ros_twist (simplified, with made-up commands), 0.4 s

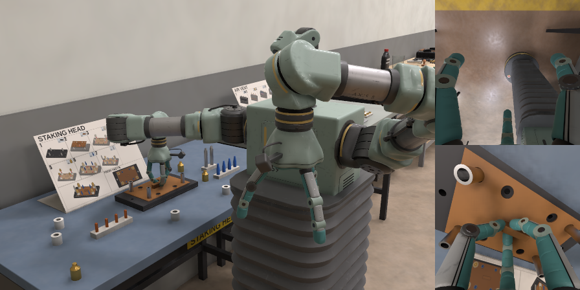R -26 -642 45, 2 0 -100, 100 -1 2, 10, tips 0 -12 145, 11 6 146, -13 7 146. L 487 229 365, 0 0 -100, 51 -86 0, 142, tips 0 82 147, 71 -41 147, -71 -41 147. Base. Camera 1087 565 698, -74 -61 -30, -63 78 -2

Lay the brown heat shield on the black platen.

right_twist: {linear: {x: 0.001, y: -0.001, z: -0.007}, angular: {x: 0.00, y: 0.00, z: 0.00}}
right_gripper: {position: 0.000}
right_thumb: {thumb_x: 0.000, thumb_y: -0.038, thumb_z: 0.023}
right_index: {index_x: 0.051, index_y: 0.025, index_z: 0.046}
right_middle: {middle_x: -0.051, middle_y: 0.025, middle_z: 0.044}
left_twist: {linear: {x: 0.000, y: 0.000, z: 0.000}, angular: {x: 0.00, y: 0.00, z: 0.00}}
left_gripper: {position: 0.142}
left_thumb: {thumb_x: 0.000, thumb_y: 0.000, thumb_z: 0.000}
left_index: {index_x: 0.000, index_y: 0.000, index_z: 0.000}
left_middle: {middle_x: 0.000, middle_y: 0.000, middle_z: 0.000}
cmd_vel: {linear: {x: 0.000, y: 0.000}, angular: {z: 0.000}}
